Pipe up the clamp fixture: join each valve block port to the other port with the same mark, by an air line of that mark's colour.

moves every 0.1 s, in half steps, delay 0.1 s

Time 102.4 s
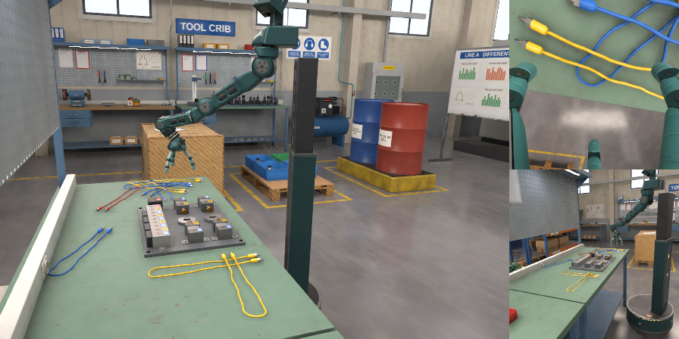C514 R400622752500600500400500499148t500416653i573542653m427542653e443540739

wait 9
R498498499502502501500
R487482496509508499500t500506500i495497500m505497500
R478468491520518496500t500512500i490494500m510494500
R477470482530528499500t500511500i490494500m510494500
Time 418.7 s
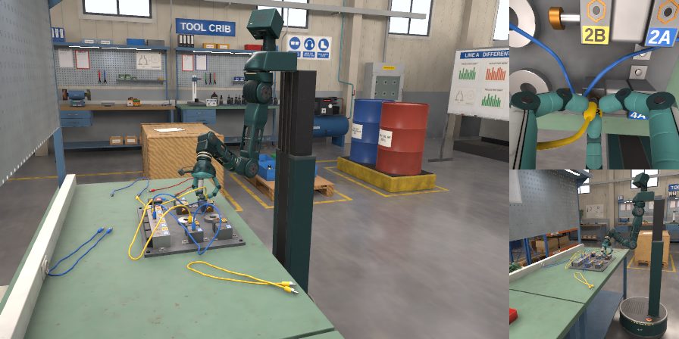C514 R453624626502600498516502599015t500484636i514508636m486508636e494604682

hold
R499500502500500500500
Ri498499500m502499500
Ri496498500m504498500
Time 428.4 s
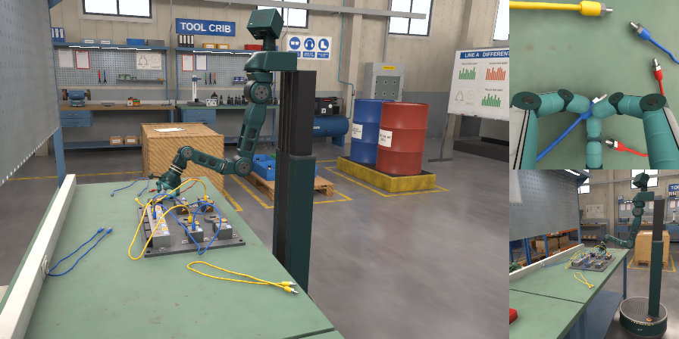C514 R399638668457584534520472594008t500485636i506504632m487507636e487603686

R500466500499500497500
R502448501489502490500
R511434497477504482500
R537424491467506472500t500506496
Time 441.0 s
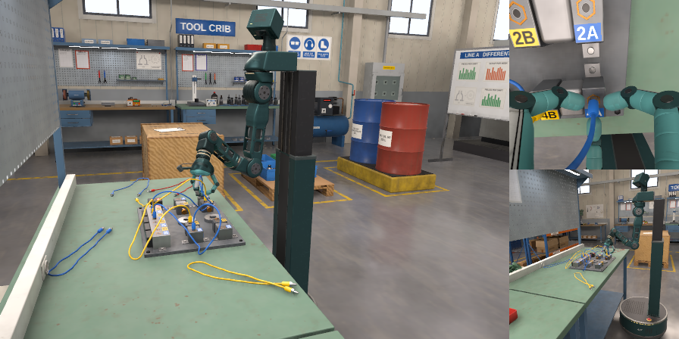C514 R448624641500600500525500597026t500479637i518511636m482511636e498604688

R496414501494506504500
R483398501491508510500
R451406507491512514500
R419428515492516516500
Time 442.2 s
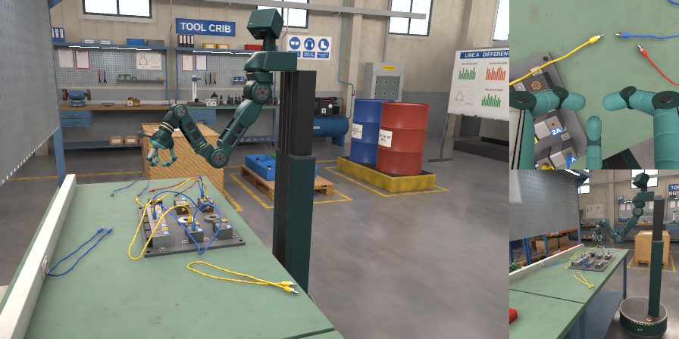C514 R397596652477595521549493587025t500479637i518510636m482510636e460590673

R412562519527512507500
R435592512527510507500
R467612504523508506500
R492616497520506504500
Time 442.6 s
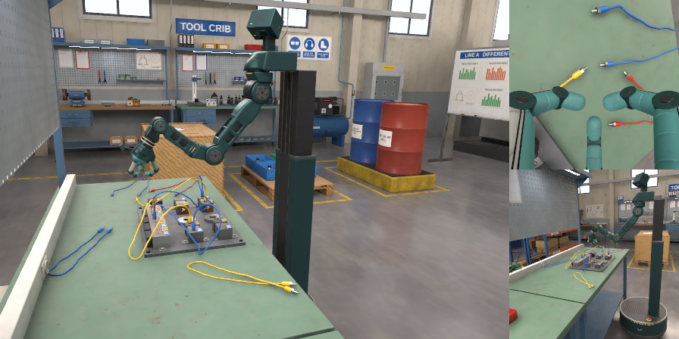C514 R379611656477588541557478579025t500479637i518510636m482510636e456586671

R503600497513504504500
R504574499
R504540499
R503514499502498501500
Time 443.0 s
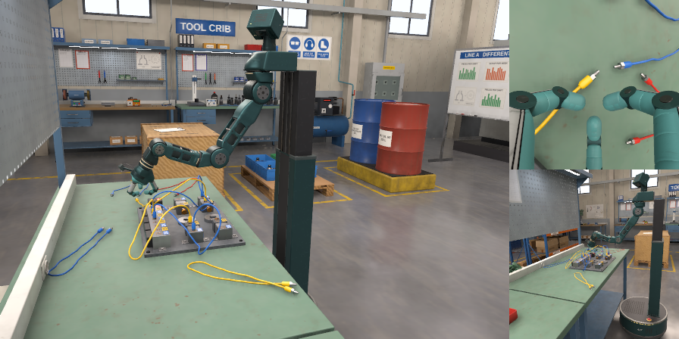C514 R379629657477584549560473575025t500479637i518510636m482510636e460590670

hold
hold
R489510509498498499500
R475520519498496499500
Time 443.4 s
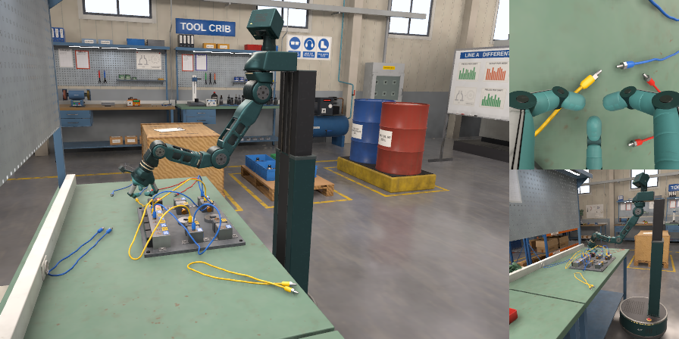C514 R379630656476584549560473576025t500479637i518510636m482510636e461590670

R469524524500494500500
R471524524500494500500
R483522513
R494520504
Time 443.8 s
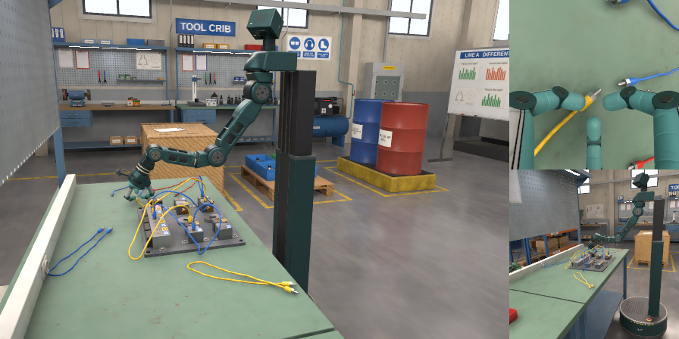C514 R372635661475584548557473578025t500479637i518510636m482510636e458589672

R500516500
R502510501
hold
R500502500
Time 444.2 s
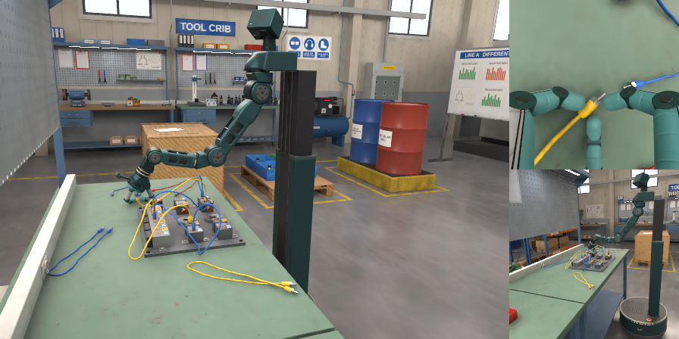C514 R372638661474584548557473578025t500479637i518510636m482510636e458589673

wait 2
Rt500503500i498499500m502499500
Rt500505500i496498500m504498500
Rm504498500
Rt500504500i496498500m504497500
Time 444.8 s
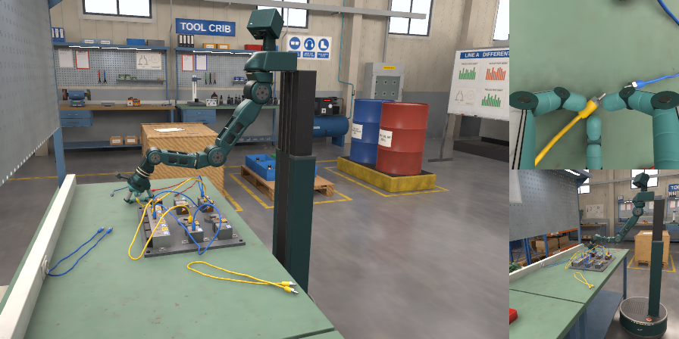C514 R372638661474584548557473578021t500482637i516509636m484509637e458589673

Rt500504500i496498500m504497500
Rt500504500i496498500m504498500
Rt500502498i497498498m504498497
Rt500505494i494496494m509495492
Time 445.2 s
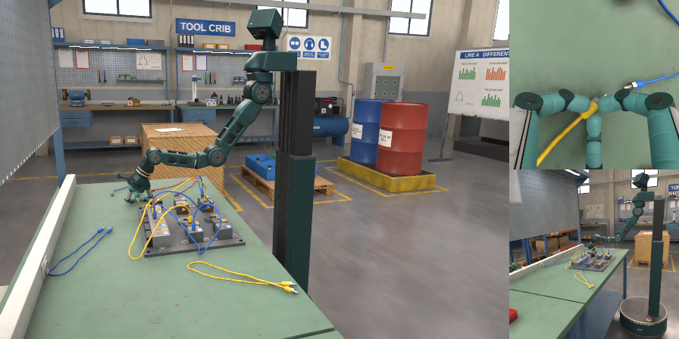C514 R372638661474584548557473578012t500486638i512507636m487508638e458589673

Rt500508493i491495492m512493489
hold
Rt500509495i496498499m511494493
R500494500t500507496i501501503m509495495
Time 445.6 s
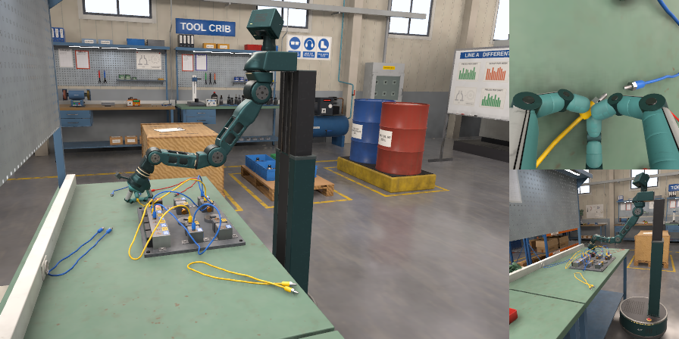C514 R372639661474584548557473578006t500486636i504502629m488507636e458589673

R500486500m509495494
R500478500
R500468500498500499500
R503450499492498493500
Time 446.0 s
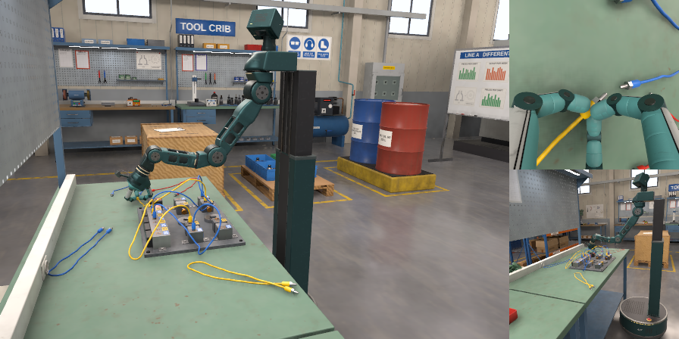C514 R372636661474584548557473578006t500486637i504502631m488507637e458589673

R505432497483498488500
R521414488475496481500
R542404474470494477500i500499500m510494492
R560412459468494477500t500508494
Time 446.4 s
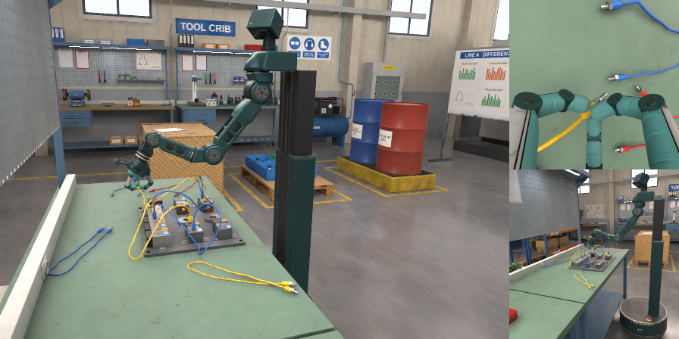C514 R375622660481591537553478582006t500486637i504503631m488507637e454586674

R571428443468494477500
R574440428470494475500
R570454416472494476500
R560466406471494478500
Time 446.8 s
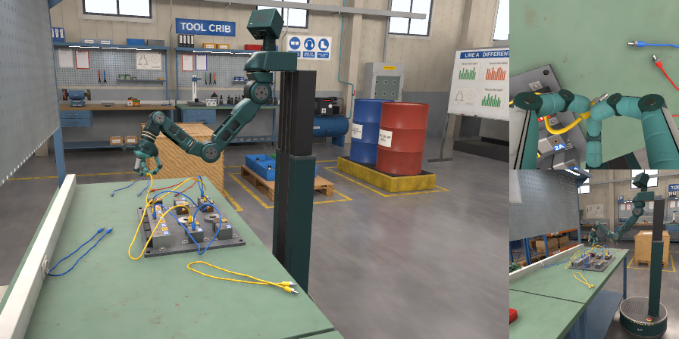C514 R390605648495599514545490589005t500486637i504502630m488507637e451584673

R552474399471494480500
R544482392471494480500
R533492387473494480500
R523506385472494482500m510493491
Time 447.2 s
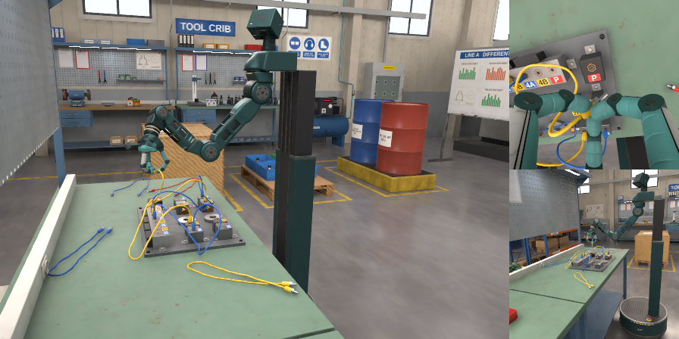C514 R402599625511599493540502592005t500486637i504502630m488507637e451582668

R516522387468496481500
R509552404465496480500
R504576425465496480500
R500578462470498484500
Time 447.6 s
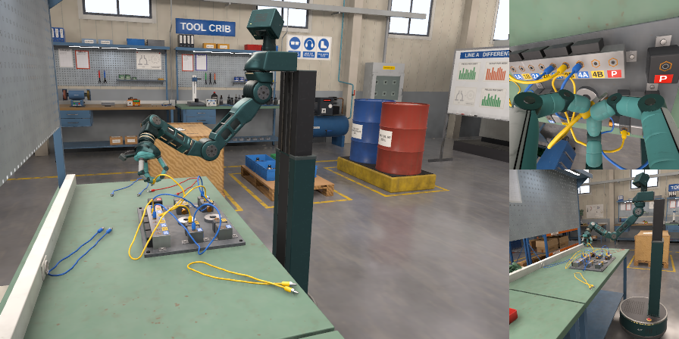C514 R407604601526592472537517591005t500486637i504502630m488507637e451580663

R497564491478500489500i500499501m510493491
R497538503489502494500i500499501m511493491
Ri500499501m511493491
Ri500499501m510493491
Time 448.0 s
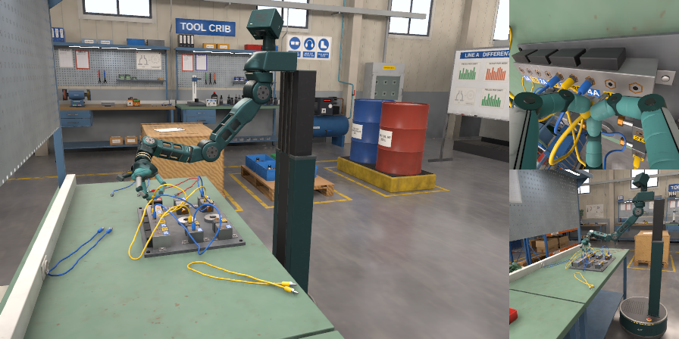C514 R408617596536584459539527588005t500486637i504502630m488507637e452582665

R500502500
R500502500
hold
hold
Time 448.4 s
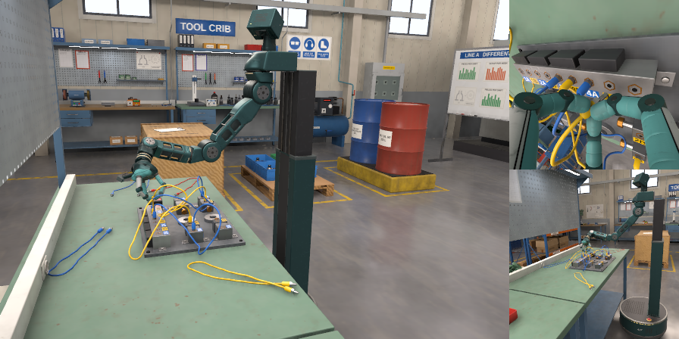C514 R407617596535584458539527588005t500486637i504502630m488507637e452582665

hold
hold
R503512497501498498500
R506524494503498497500
R504522495
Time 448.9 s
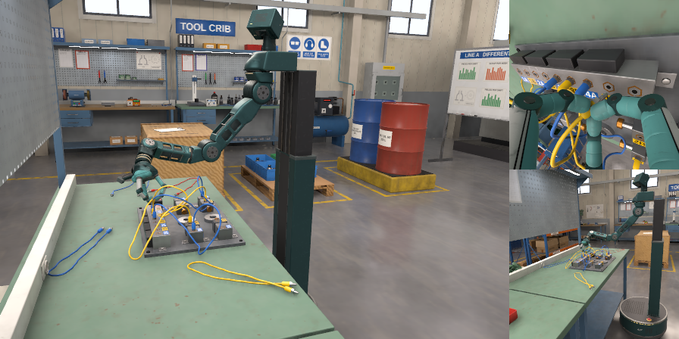C514 R408619595536584459539526588005t500486637i504502630m488507637e452582665

R501516498
R500510500
R499508502i501499501m510493490
Ri501499501m510493490
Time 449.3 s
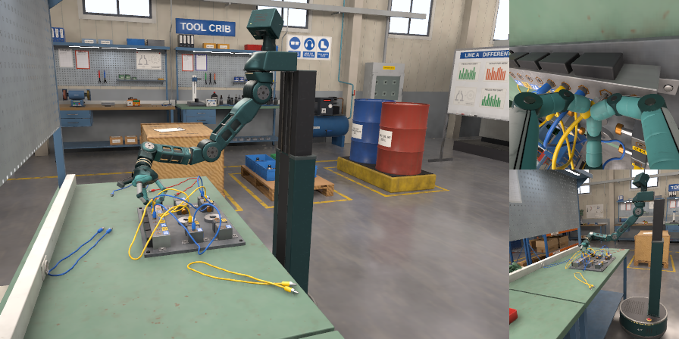C514 R408622595537584460539525589005t500486637i504502630m488507637e452582665

Ri501499502m510493491
Ri500499501m511492490
Rt500509494i500498501m511492490
Ri500498501m511492490
R497500503502500501500i500498501m511492490
R494500504505500504500i500499501m511492490
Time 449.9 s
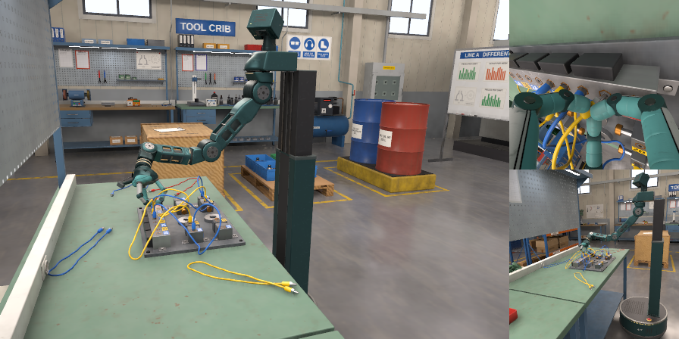C514 R408622595537584460539526589005t500486637i504502630m488507637e452582665

R494500506506500506500t500508494i501499502m511492490
R494502506508500507500i501499502m511492490
R493502508510500508500i501499502m511492490
R491502508510500508500i501499501m510492490
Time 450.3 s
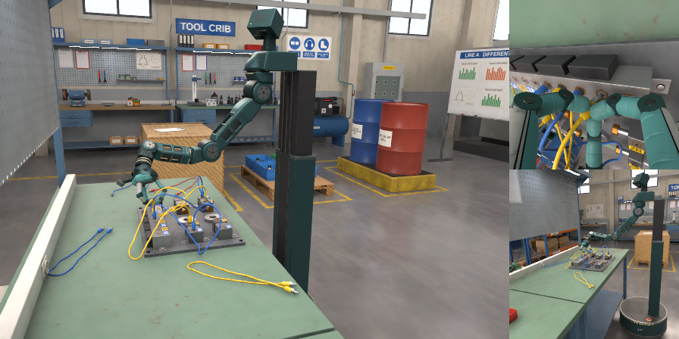C514 R407622596534587464538523590006t500486637i504502630m488507637e452582664

R491504508508500507500i501499500m510492490
R494504506508500507500i500498500m510492491
R499506504504500506500i499498499m511492490
R499506502501500504500t500509494i498497498m512491490
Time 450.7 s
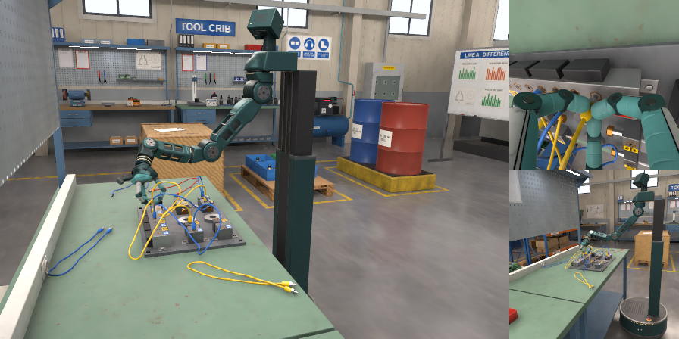C514 R406622598529591469536520591007t500485637i505503632m487507636e453581663

Ri498497498m512491490
Ri498497498m512491490
R500502500i498497498m512491490
Ri498497498m512491490
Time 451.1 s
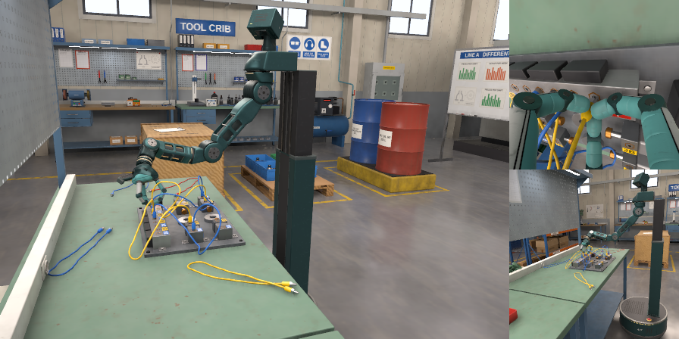C514 R406623598527591469536520591007t500485637i505503632m487507636e453582664

R500504500t500510493i498497497m512491489
R499506502497500503500i497496497m512491489
R501510503496500505500i497496497m513491490
R500510500504500495500i497496497m513491489
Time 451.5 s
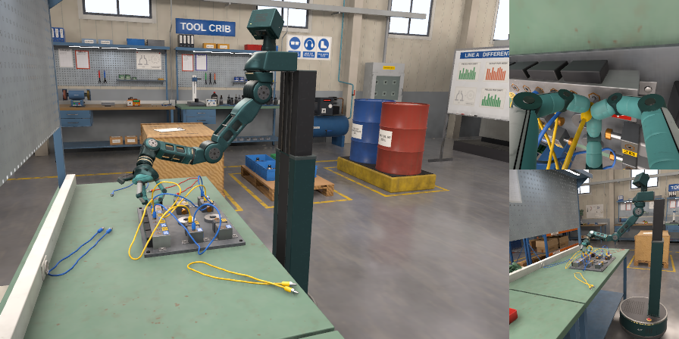C514 R406623598525591468536522591007t500485637i505503631m487507636e454583664

R499512497513500487500i497496497m513490489
R500512500506500496500i497496497m513490489
R501514503496500507500t500511493i497496497m513490489
Ri497496498m514490489
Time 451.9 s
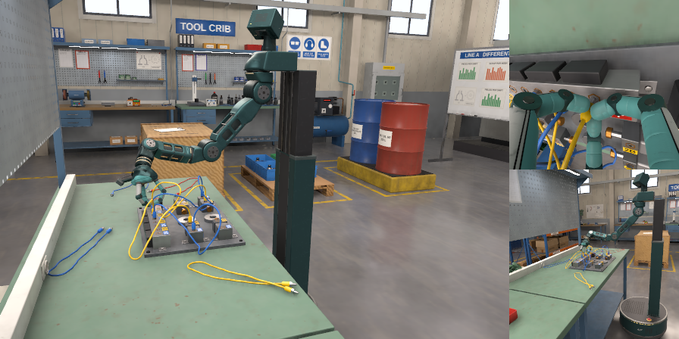C514 R406624598528591470536519591006t500485637i504502630m487507636e452581663

R501508503503500499500i497496498m514490488
R500504500t500511492i497496498m514490488
R498500499i498496498m513490488
Ri498497499m513490489
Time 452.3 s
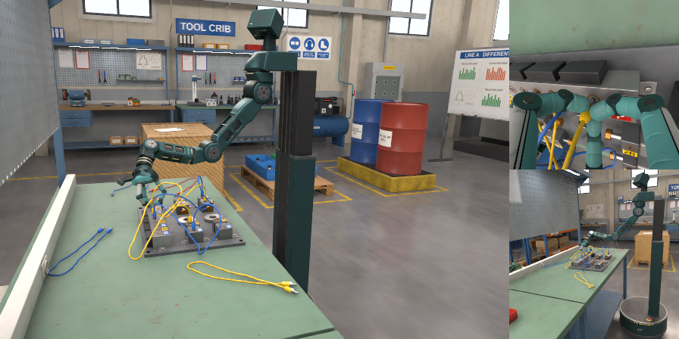C514 R406624598527591470536519591006t500485637i504502630m487507637e453582663

Rt500511493i498497499m513490489
Ri499497499m513490489
Rt500510493i499497499m512490489
Rt500508494i499498499m509492492
Rt500503499i500499500m503497498
Rt500499500i501500500m499500500
Rt500498500i501501500m499501500
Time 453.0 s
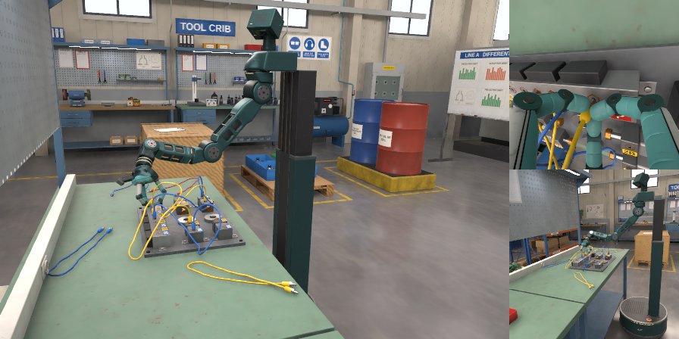C514 R406624598527592470536519591006t500485637i504502630m487507637e453582663

Rt500497500i502501500m498501500
Ri502501500m498501500
hold
Ri501501500
R500498500502500501500i502501501
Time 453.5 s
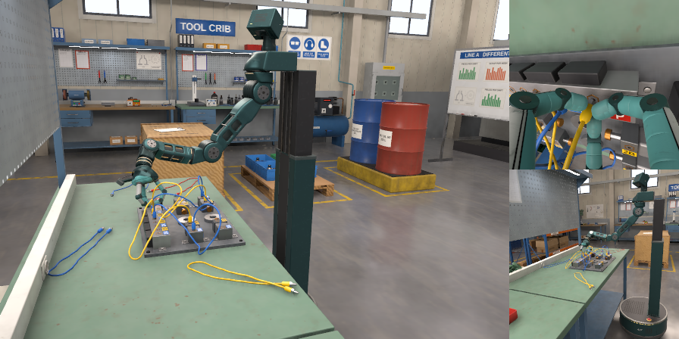C514 R406624598527592470536519591011t500482637i506503630m485509637e453582663

R501498498511500510500t500501500i505503504m501500500
R504496495520498521500t500501499i506503504
R506496494525498525500i505503504
R504496493528500524500m501500499
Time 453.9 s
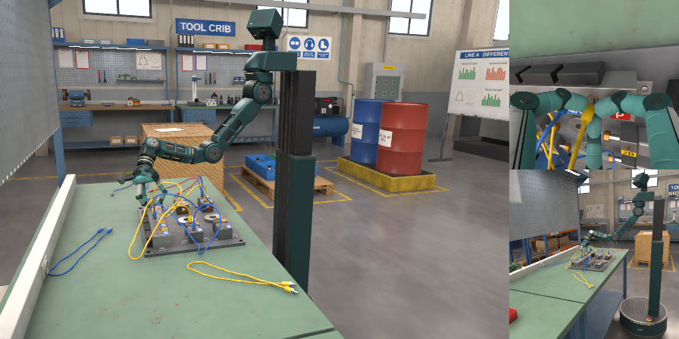C514 R406624598520595478534514593014t500483637i510506633m485509637e455583661

R504496493528502524500
R504496495526500523500
R503498499516500514500
Ri501501501
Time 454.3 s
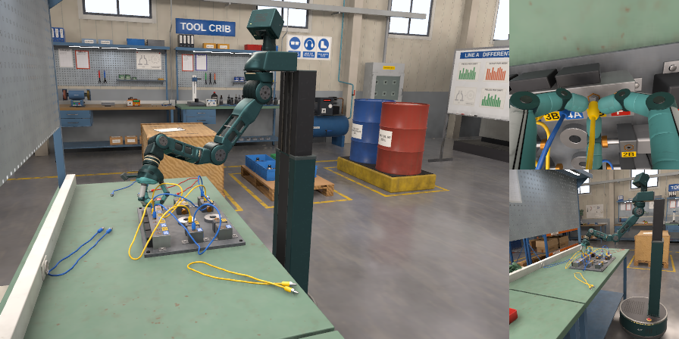C514 R406623597502600498533502594015t500483636i513507635m486508636e460583656

R500500500
hold
Rt500503500i498499501m502499500
Rt500505500i496498500m504498500
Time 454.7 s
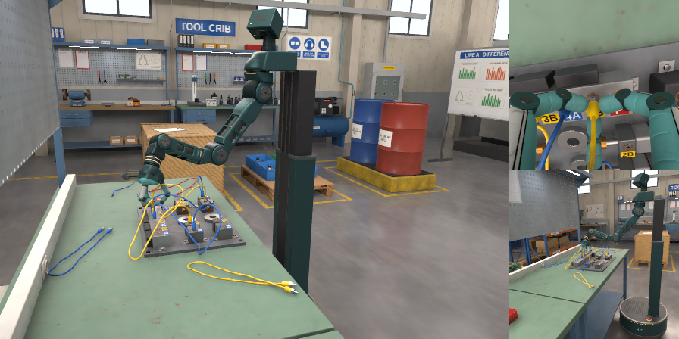C514 R406623597500600500533500594016t500483636i513508636m486508636e460583655

Rt500505500i496498500
Rt500504500i496498500m499500500
Rt500503497i495497496m505497496
Rt500511492i485491488m516491488
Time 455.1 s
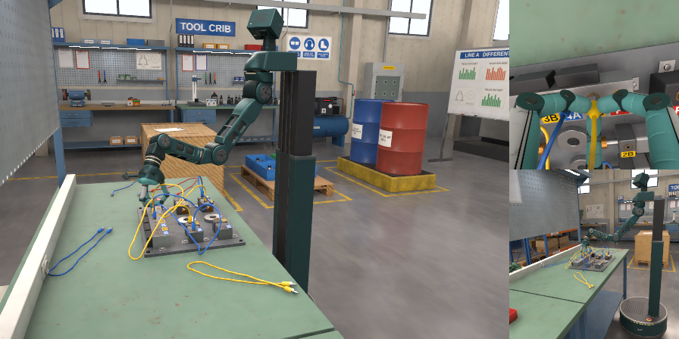C514 R406623597500600500533500594010t500487637i511506637m487507637e460583655

Rt500514489i481489483m520488484
Ri482490484
hold
hold
